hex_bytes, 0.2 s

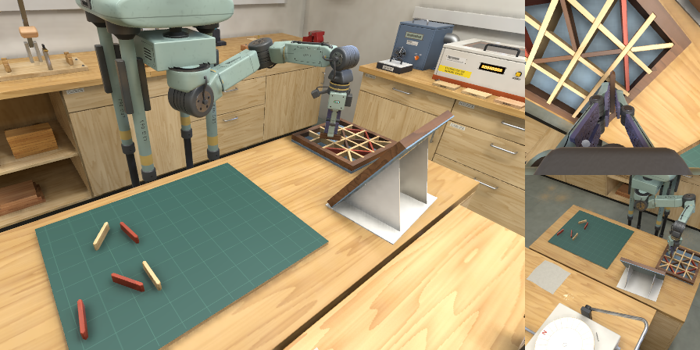R 259 466 1006, 0 100 0, -21 0 -98, 7. Base. Camera 548, 2 55 84, 100 -4 0

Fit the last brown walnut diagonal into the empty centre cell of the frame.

88362A836800813710FF7800800800
